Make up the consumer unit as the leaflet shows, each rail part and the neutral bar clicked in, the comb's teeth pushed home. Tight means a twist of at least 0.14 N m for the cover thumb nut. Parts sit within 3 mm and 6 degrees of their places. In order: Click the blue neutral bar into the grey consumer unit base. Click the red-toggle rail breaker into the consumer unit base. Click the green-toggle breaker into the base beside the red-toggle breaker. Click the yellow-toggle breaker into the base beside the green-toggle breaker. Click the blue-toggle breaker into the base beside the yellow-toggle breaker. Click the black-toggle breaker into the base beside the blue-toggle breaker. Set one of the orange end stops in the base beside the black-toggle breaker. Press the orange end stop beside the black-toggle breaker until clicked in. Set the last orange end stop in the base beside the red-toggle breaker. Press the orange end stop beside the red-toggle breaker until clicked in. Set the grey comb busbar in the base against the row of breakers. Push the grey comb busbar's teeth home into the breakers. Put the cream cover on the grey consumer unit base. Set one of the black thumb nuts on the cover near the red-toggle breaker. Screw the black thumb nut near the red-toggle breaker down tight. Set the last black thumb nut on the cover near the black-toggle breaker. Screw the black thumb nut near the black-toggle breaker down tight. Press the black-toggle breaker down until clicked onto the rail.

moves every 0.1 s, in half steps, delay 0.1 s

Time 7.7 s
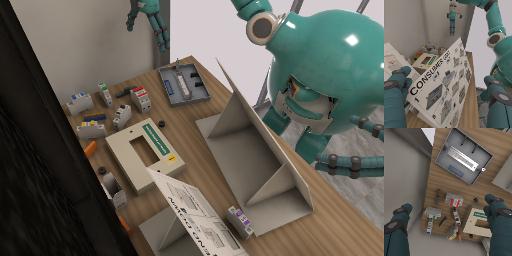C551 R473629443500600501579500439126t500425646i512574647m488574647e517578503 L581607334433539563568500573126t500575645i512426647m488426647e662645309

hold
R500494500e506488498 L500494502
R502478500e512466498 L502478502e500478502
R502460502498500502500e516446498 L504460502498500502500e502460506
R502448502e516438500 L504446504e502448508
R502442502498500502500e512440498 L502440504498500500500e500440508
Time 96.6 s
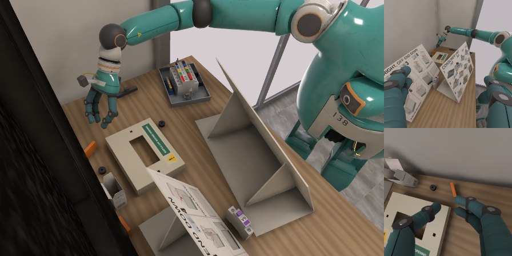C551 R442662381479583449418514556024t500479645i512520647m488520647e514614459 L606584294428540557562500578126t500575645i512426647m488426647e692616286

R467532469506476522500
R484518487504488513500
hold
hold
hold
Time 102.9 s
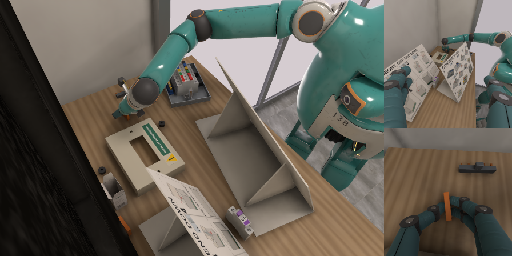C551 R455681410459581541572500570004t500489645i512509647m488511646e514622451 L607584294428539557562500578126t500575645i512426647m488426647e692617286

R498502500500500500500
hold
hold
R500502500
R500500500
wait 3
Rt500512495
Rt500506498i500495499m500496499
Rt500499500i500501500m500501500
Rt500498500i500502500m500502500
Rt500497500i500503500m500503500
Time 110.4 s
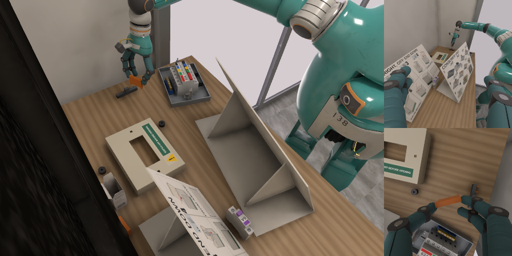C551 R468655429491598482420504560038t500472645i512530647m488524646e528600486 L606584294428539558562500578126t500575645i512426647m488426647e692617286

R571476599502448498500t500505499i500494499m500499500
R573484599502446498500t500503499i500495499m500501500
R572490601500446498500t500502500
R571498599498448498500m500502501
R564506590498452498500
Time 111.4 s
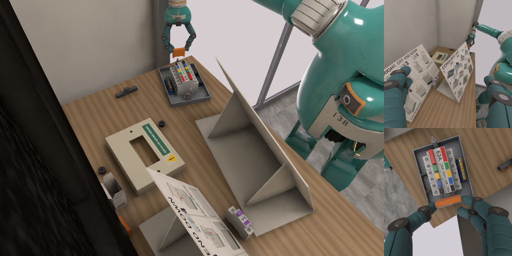C551 R499658471507598480401505489038t500472646i512530647m488524646e562614510 L606584294428539557562500578126t500575645i512426647m488426647e692617286

R500526498t500502499
hold
R500500500
Rt500505499i500494499m500499500
R500502500t500508498i500491498m500496499
R500512500496500497500
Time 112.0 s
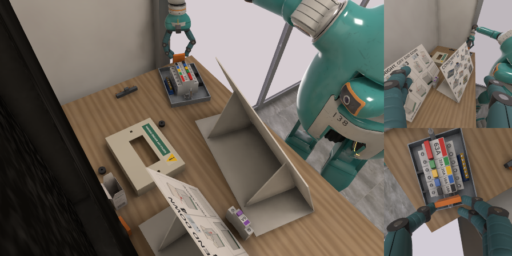C551 R499663471507598481401505489038t500472645i512530647m488525646e563617510 L606584294428539557562500578126t500575645i512426647m488426647e692617286

R500522500491500496500
R500524502491502496500t500506499i500493499m500499500
R502524502493502497500t500505500m500501501
R502530500496500497500t500504500i500494499m500502501
R500536498t500503500i500495499m500502501
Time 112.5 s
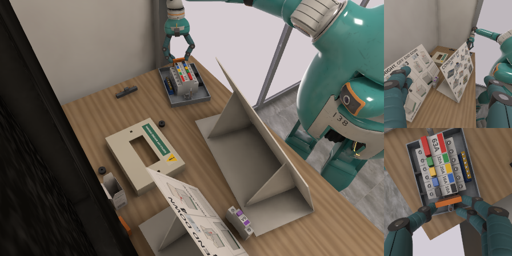C551 R499669471510596474401508489036t500473646i512531647m488522646e563620510 L606584294428539557562500578126t500575645i512426647m488426647e692617286

R501534496t500502499m500502500
R501528496i500496499m500502500
R500520498t500502499m500502500
R500514500
R502508500i500495499
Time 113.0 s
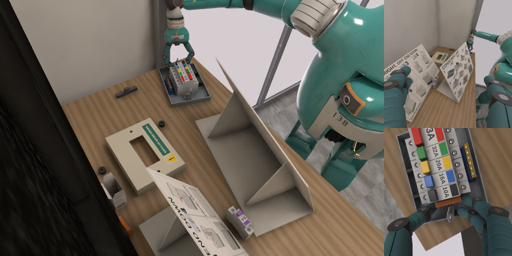C551 R499677470511596474401508489039t500472645i512531647m488525646e564624509 L606584294428539557562500578126t500575645i512426647m488426647e692617286

R500504500i500496499m500499500
R500504500t500501500i500499500
Rt500499500i500501500m500501500
Rt500498500i500503500m500503500
Rt500496500i500504500m500505500
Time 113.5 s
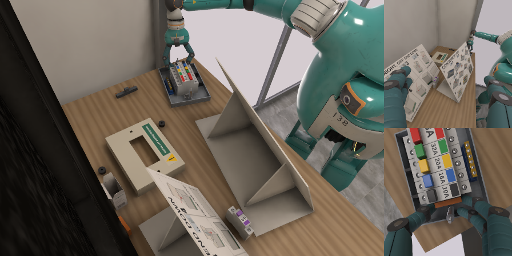C551 R499678470510596474401508489040t500471646i512531647m488525646e564624509 L606584294428539557562500578126t500575645i512426647m488426647e692617286

Rt500495500i500505500m500505500
Ri500502500m500506500
Ri500499500
R500498500m500504500
R500488502
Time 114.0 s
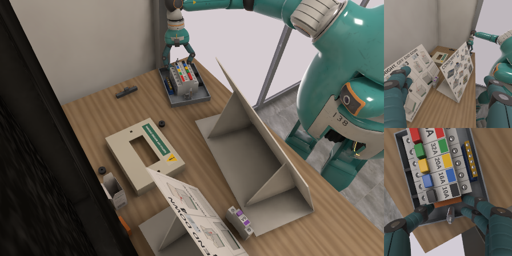C551 R499678470510596474401508489050t500466645i512534647m488532646e564624509 L606584294428539557562500578126t500575645i512426647m488426647e692617286

R499480504
R499478504
R498476502
R492480499498500502500
R484484497497500506500
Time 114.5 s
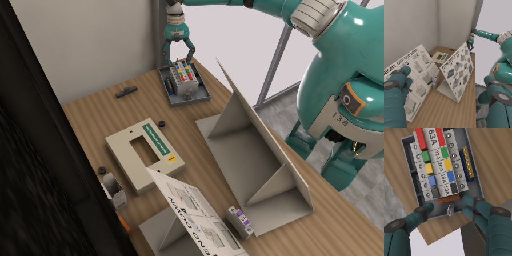C551 R499673471510596474401508489050t500466645i512533647m488533646e564622509 L606584294428539557562500578126t500575645i512426647m488426647e692617286

R475490493496500511500
R467494490495500515500
R467498490495500513500
R473500491498500512500
R485502495
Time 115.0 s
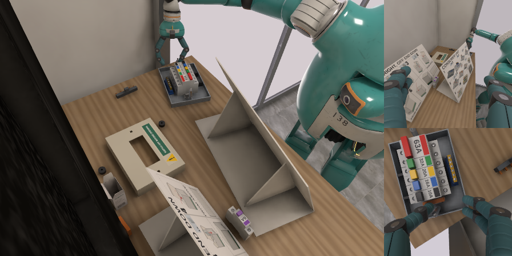C551 R491671469500595470401496489050t500466645i512533647m488533646e562623508 L606584294428539557562500578126t500575645i512426647m488426647e692617286

hold
R500500500
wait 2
R503504496
R503510494
R503514494
R502514498
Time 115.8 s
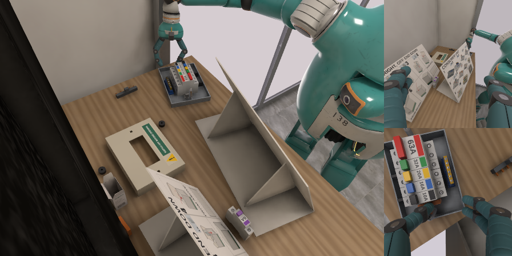C551 R490672468498595470401495489050t500466645i512533647m488533646e562624508 L606584294428539557562500578126t500575645i512426647m488426647e692617286

R500516500
R500518500t500498501
R500520500t500497501
R500520500t500497501
R500522502
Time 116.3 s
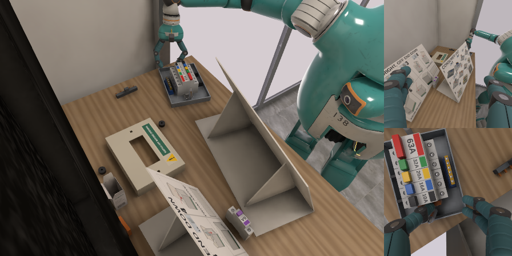C551 R490673467499595470401496488049t500467644i512533647m488533646e561624507 L607584294428539557562500578126t500575645i512426647m488426647e692617286

R499520504t500496502
R499514506499502504500
R499508506
R499500506t500496502
R499492506
